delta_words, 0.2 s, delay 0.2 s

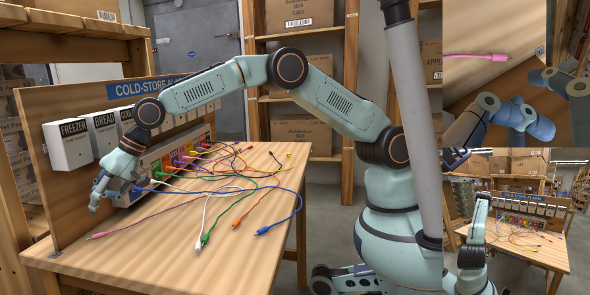R -311 289 628, -54 82 -20, -76 -57 -30, 33, tips 0 28 102, 20 11 146, -20 11 147. Base. Camera 371, -2 26 97, 100 8 0

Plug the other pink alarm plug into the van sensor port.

R left 5 down 3 away 2 tipnear 1 ccw 1 close 1t500500500i500500500m500500500 B500500500
